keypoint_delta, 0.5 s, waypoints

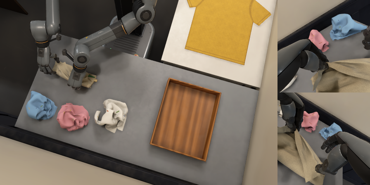R -462 1078 369, 16 98 -13, -29 -8 -95, 49, tips 17 14 124, 27 80 125, 6 79 125, -16 80 121. L -348 1087 279, -19 98 5, 29 1 96, 0, tips 16 -40 125, 24 -54 126, 6 -52 127, -13 -47 121. Base. Camera 1165, 0 98 20, 100 0 0

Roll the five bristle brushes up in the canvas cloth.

R528515526491501438499477461t501508499i500494499m500496499r500497500 L508492498485496505485496505t502479492i499513495m500509496r500499500 B500500500
